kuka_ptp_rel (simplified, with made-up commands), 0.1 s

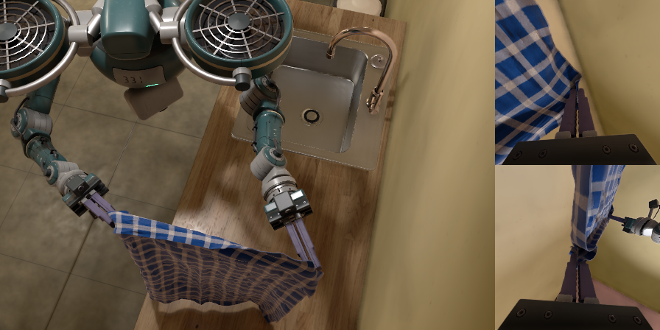R joints 61 23 -47 81 5 4 53, 546 -10 586, 64 64 42, -71 71 1, 3. L joints 87 28 -51 42 -3 -24 41, 668 354 633, 95 26 17, -29 92 25, 3. Torso joints 805. Camera 873 231 1458, -44 2 -90, 5 100 0

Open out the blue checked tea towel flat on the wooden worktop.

R: GRIP(5.4)
L: GRIP(4.8)
